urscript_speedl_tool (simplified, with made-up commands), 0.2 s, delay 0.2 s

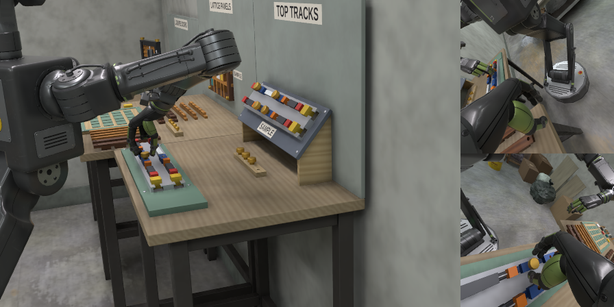R -269 448 1613, 0 100 0, -87 0 49, 33, tips 13 22 124, 24 70 125, 7 71 125, -10 40 63, -21 39 57. L -557 451 1909, 0 100 0, -20 0 98, 30, tips 15 -24 124, 24 -69 125, 6 -70 125, -10 -40 66, -21 -39 60. Base. Camera 516, -2 28 96, 100 6 0

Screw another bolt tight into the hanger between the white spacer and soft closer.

right: speedl(in_tool([-0.046, -0.083, -0.053, -0.04, -0.11, 0.16]), a=5)
right: rq_move(168)
right: set_thumb([0.000, 0.000, 0.000])
right: set_index([0.003, 0.007, 0.003])
right: set_middle([0.000, 0.000, 0.000])
right: set_ring([0.000, 0.000, 0.000])
right: set_little([0.000, 0.000, 0.000])
left: speedl(in_tool([0.000, 0.000, 0.000, 0.00, 0.00, 0.00]), a=5)
left: rq_move(174)
left: set_thumb([0.000, 0.000, 0.000])
left: set_index([0.000, 0.000, 0.000])
left: set_middle([0.000, 0.000, 0.000])
left: set_ring([0.000, 0.000, 0.000])
left: set_little([0.000, 0.000, 0.000])
set_base([0.000, 0.000, 0.00])
